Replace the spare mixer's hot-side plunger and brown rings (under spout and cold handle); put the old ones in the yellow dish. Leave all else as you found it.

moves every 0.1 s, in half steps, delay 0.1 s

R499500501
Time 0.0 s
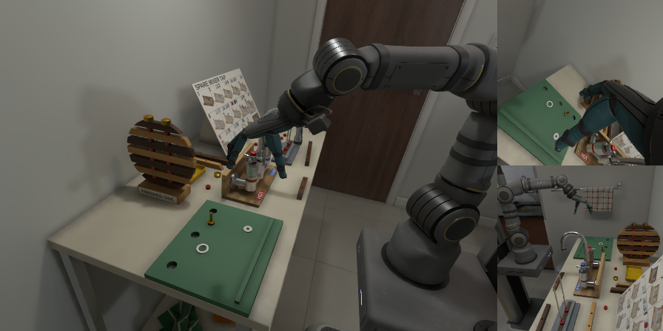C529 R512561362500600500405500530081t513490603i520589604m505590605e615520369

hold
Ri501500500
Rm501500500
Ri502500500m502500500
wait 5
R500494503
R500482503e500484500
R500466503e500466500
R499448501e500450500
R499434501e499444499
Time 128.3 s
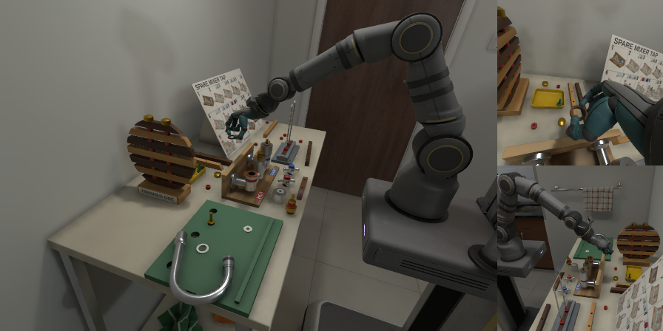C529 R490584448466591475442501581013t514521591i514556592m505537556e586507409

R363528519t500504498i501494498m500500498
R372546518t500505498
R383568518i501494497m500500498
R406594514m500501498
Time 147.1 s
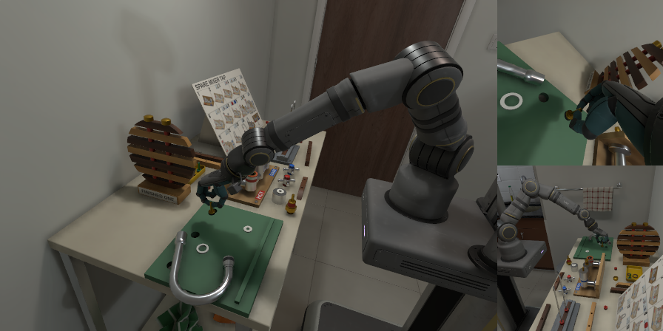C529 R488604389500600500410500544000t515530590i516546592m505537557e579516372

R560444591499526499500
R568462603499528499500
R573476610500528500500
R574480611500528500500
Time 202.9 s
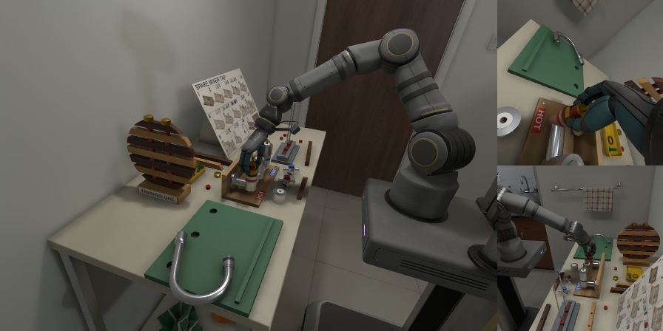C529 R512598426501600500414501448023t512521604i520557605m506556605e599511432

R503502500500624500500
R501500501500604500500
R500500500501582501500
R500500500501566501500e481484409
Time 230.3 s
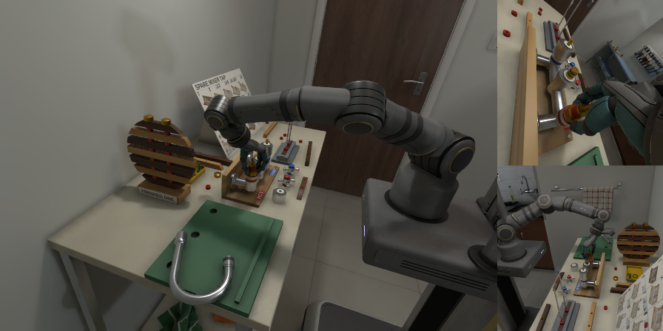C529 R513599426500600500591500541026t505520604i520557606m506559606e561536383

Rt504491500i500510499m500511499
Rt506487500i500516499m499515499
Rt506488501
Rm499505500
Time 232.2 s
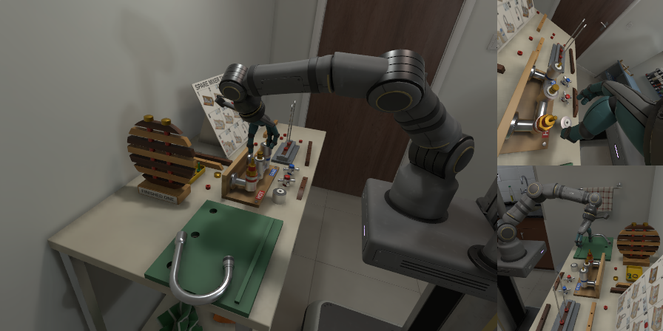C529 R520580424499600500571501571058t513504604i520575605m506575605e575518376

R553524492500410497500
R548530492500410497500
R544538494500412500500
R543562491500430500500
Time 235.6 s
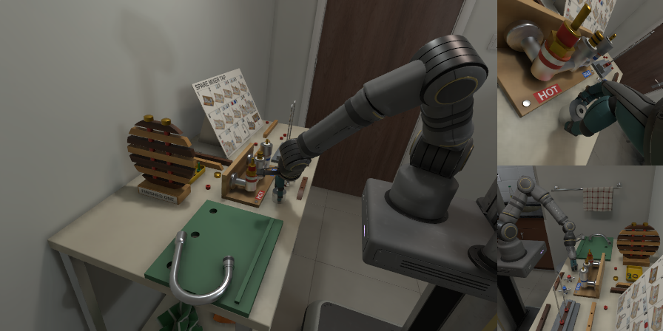C529 R534614422500600500508500600037t513515604i520564606m505564605e585513368

R494380503i499494499
R486368506499496499500t500511498
R475366507499490499500t500512498
R459376512500474500500
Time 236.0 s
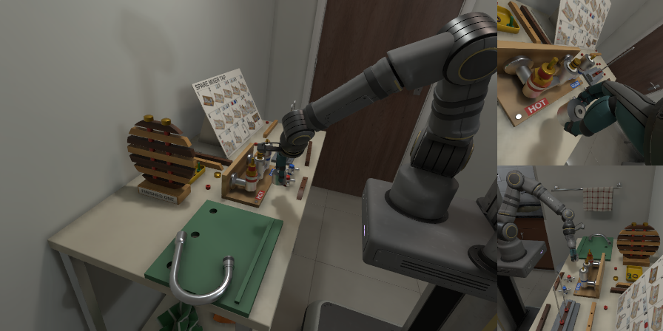C529 R533596422500600500507500600036t512515605i520564605m505562605e594506373

R441396514500450500500t501511498i499493499
R423420519500430500500
R407444521500418500500
R413474521501426501500
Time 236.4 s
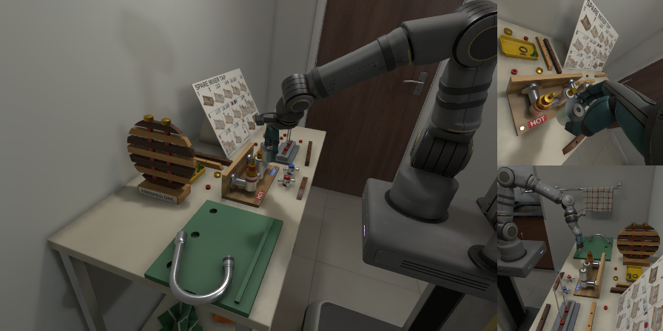C529 R521579424500600499473501596034t512516604i520564605m505561605e600500383

R434510516501448501500
R459528509501470501500
R479528505
R492518503
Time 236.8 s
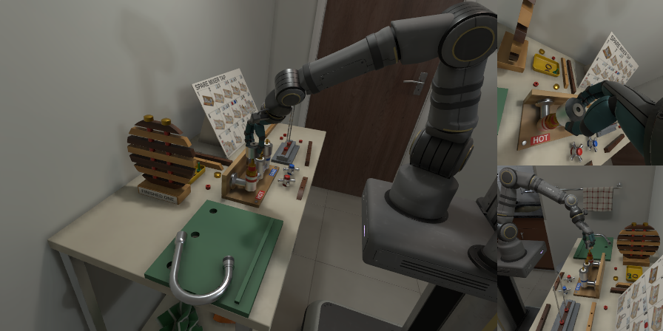C529 R513580426500600500452500588034t512516604i520564605m505561605e597501383

hold
hold
hold
hold
R506520505
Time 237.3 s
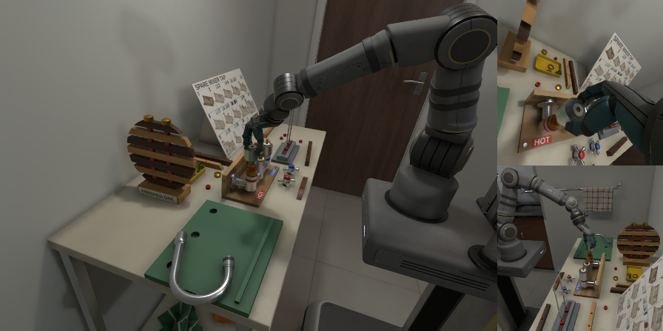C529 R512582426500600500451500587034t512516604i520564605m505561605e595502383

R510540507
R510548507
R506542505t503511498m500498499
R502532504
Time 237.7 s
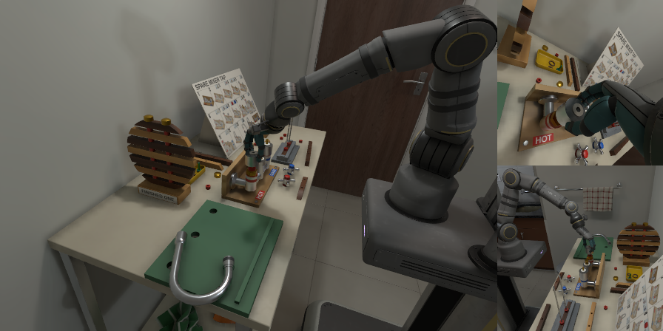C529 R514588427500600500451500587034t512516604i520564605m505561605e594503382

R500526503
R501516501
hold
hold
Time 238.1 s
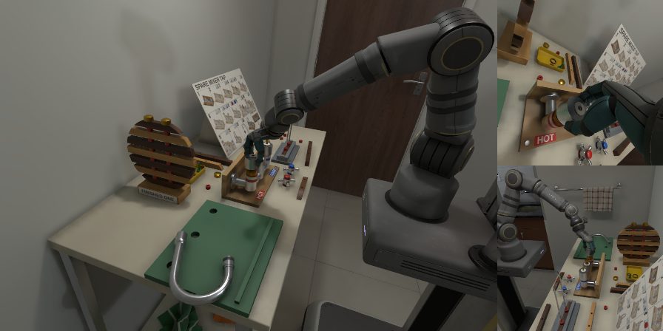C529 R514591427499600500451500587034t513516604i520565605m505561604e592504381

hold
R499502501
R499498501t500510498i499491499m500499500
R501496499
R503498497
hold
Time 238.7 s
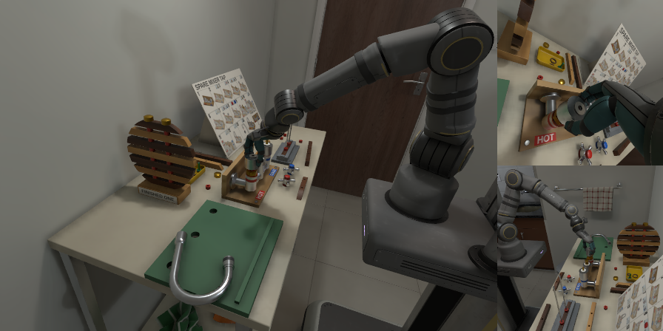C529 R514591427500600500451500587034t513516604i520565606m505561605e592504381

hold
hold
hold
hold
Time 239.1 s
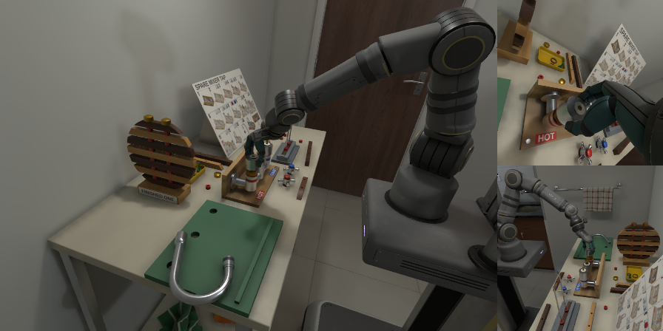C529 R514591426500600500451500587034t512516604i520565606m505561605e592504381

R502500504
hold
R502502504
R500504503
hold
R500504500
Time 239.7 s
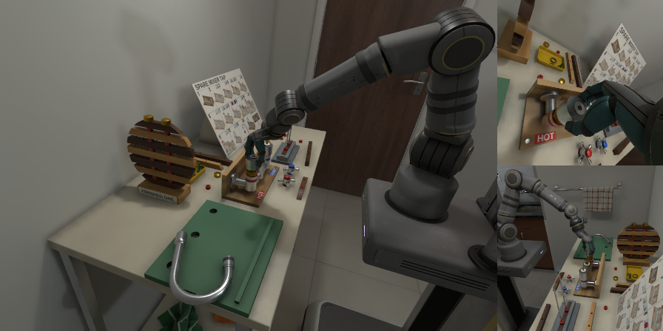C529 R514591427500600500451500587034t512516604i520565606m505561605e592504381

hold
hold
hold
hold
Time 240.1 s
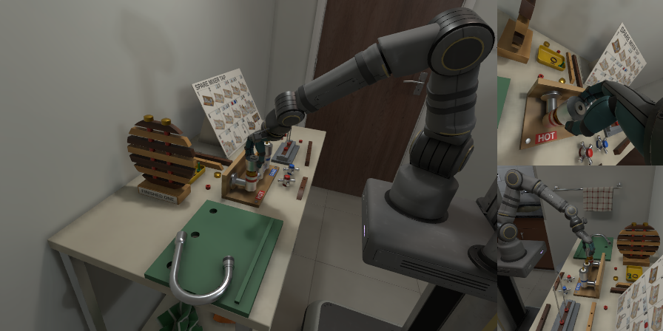C529 R514592427500600500451500587034t512516604i520565606m505561605e592504380

hold
R502500504
hold
hold
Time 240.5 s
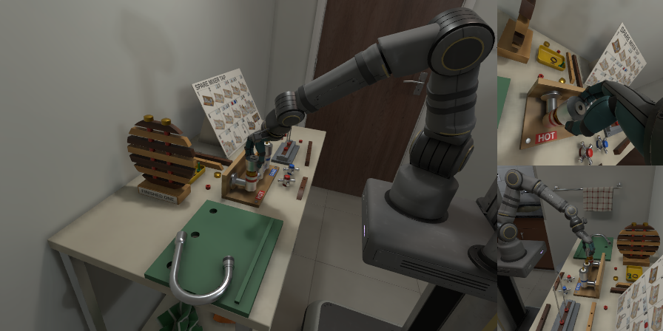C529 R515592427500600500451500587034t512516604i520565606m505561605e592504380

R501498501
R501496501
hold
R500496503
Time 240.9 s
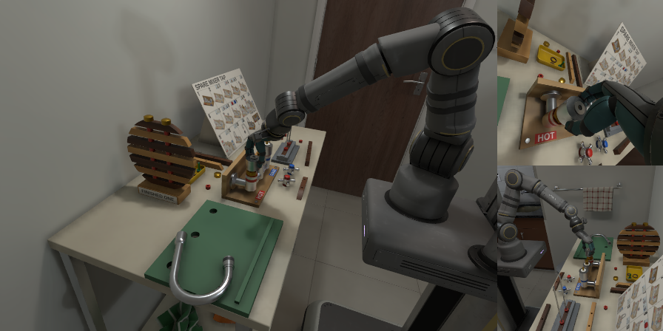C529 R515592427500600500451500587034t512516604i520565606m505561605e592504381

R499496501
R497498500
hold
R497500500
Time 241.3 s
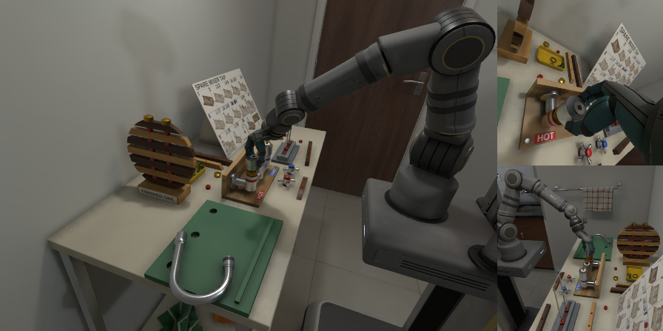C529 R515591427500600500451500587034t512516604i520565606m505561605e592504381

hold
hold
hold
R497498500
hold
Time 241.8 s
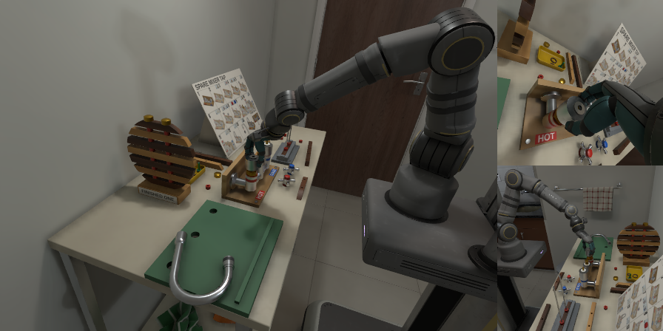C529 R514591427500600500451500587034t512516604i520565606m505561605e592504381

R497500500
R497502500
hold
R499504501
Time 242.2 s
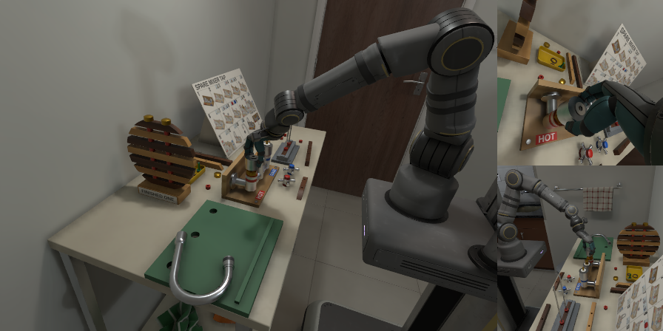C529 R514591426500600500451500587034t512516604i520565606m505561605e592504380

Rt503510498m500499500
hold
hold
R500500500
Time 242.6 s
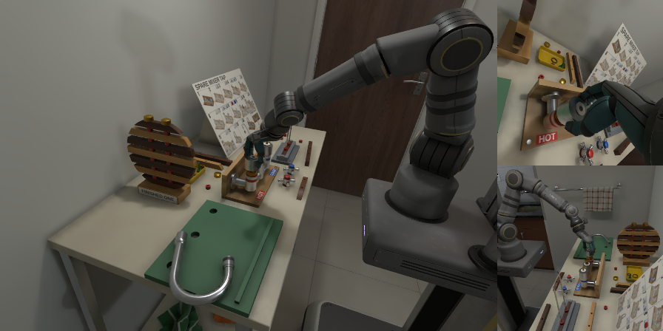C529 R514592426500600500451500587034t512516604i520565606m505561605e591504380

hold
hold
R500500503
R502500504
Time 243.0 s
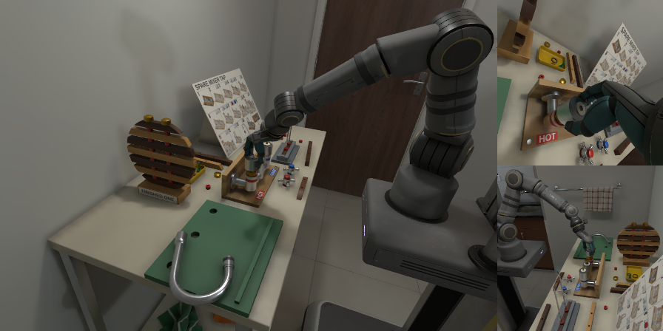C529 R514592426500600500451500587034t513516604i520565606m505561605e592504380

hold
R504500504
hold
R504500504
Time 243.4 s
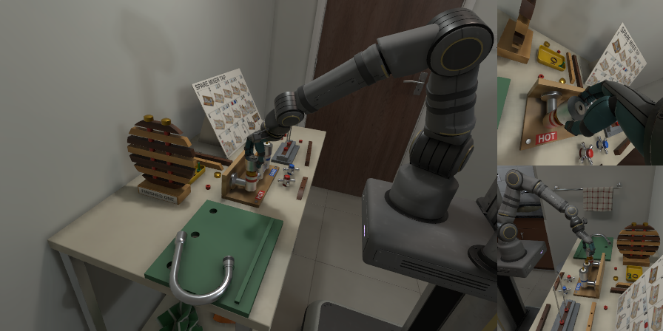C529 R514592427500600500451500587034t513516604i520565606m505561605e592504380

hold
R502498504
R500496503
hold
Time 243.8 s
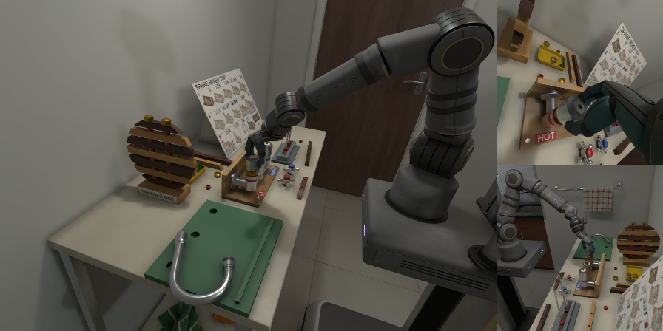C529 R515592427500600500451500587034t513516604i520565606m505561605e592504380

R501496501
R500496500
hold
R497498500
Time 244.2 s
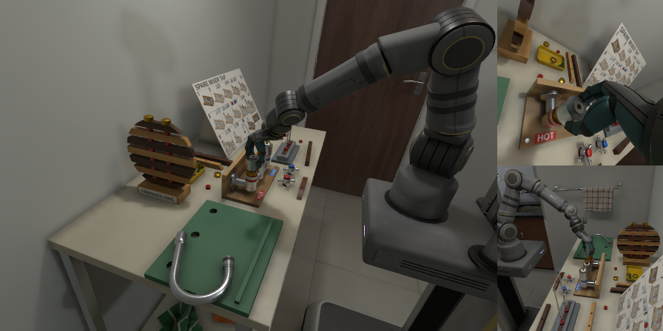C529 R515591427500600500451500587034t513516604i520565606m505561605e592504381

R497498500t500510499i499491498
hold
hold
R497500500
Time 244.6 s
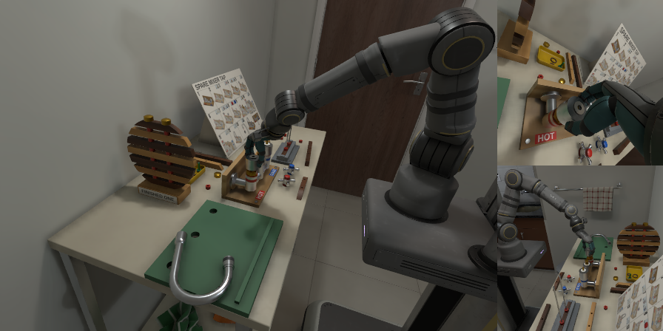C529 R514591427500600500451500587034t512516604i520564605m505561605e592504381

hold
R499500499
R499502499
hold
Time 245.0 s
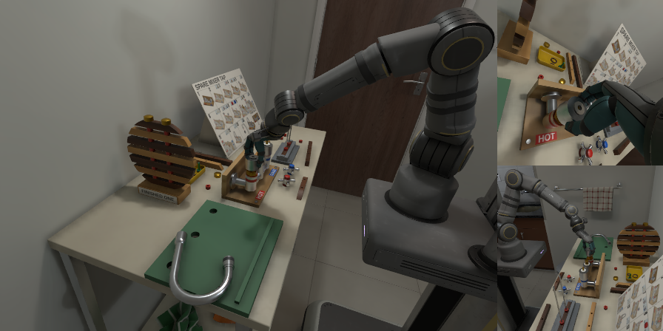C529 R514591426500600500451500587034t512516604i520565605m505561605e592504380

R500504500
hold
R501504501
hold
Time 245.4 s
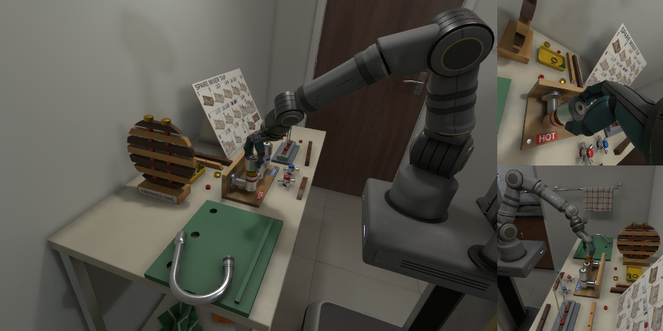C529 R514592426500600500451500587034t512516604i520565605m505561605e592504380

hold
R499500501
hold
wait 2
R500502503t503510498
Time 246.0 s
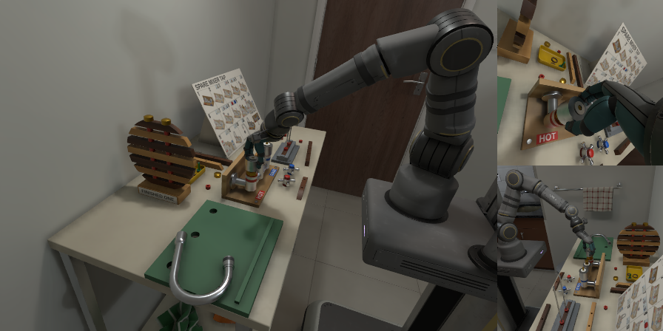C529 R514592426500600500451500587034t512516604i520565605m505561605e591504380

R500506503
R500512503
R500516503
R500520503
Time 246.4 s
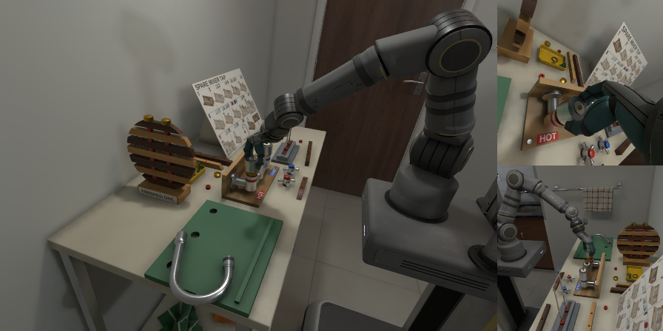C529 R514593426500600500451500587034t513516604i520565605m505561605e591505380

R501522501
hold
hold
R500502503
